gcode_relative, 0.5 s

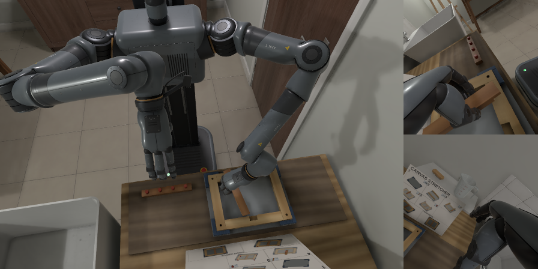R 505 5 490, 0 0 -100, 100 0 0, 96, tips 17 -13 122, 29 106 123, 6 107 125, -18 107 121. L 459 211 95, -11 9 -99, -22 97 11, 24, tips 17 -26 123, 25 -66 125, 6 -66 124, -14 -66 121. Base. Camera 808 78 1065, -52 3 -85, 10 99 -3

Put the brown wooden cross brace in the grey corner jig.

T2 G91 G1 X5.7 Y53.7 Z-24.4 A0.8 B0.7 C-10.0 S9.1
